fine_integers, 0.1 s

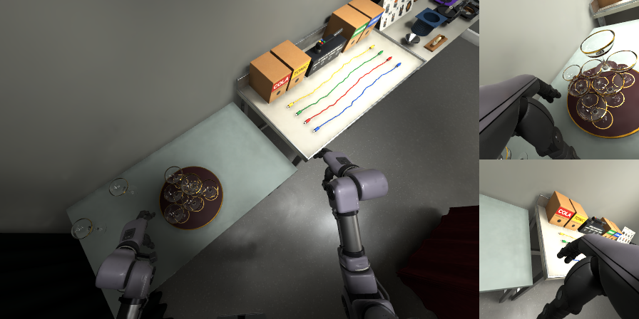R 420 -320 339, 0 0 -100, 100 0 0, 96, tips 15 -8 124, 26 102 125, 5 103 125, -11 40 66, -27 38 60. L 246 331 246, 0 0 -100, -98 -18 0, 96, tips 15 12 123, 26 -104 125, 5 -106 125, -11 -40 66, -27 -38 59. Base. Head -3 69. Camera 216 -3 1011, 36 -2 -93, -5 -100 0
42040,-31990,33881,-22207,-22200,-69,9576,1487,-845,12412,2556,10183,12496,500,10278,12549,-1132,4034,6614,-2703,3758,5992,24571,33079,24610,24082,-20161,87,9600,1473,1216,12298,2573,-10362,12505,500,-10592,12542,-1130,-4003,6582,-2704,-3756,5911,0,0,0,-536,11985

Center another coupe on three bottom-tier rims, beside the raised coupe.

42045,-31987,33881,-22214,-22204,-64,9600,1490,-859,12448,2589,10215,12554,500,10260,12551,-1124,4043,6615,-2708,3680,5941,22455,34710,23610,25650,-18253,5,9600,1484,1225,12326,2565,-10569,12485,500,-10609,12540,-1138,-4014,6550,-2733,-3749,5921,-2,6,0,-547,11986
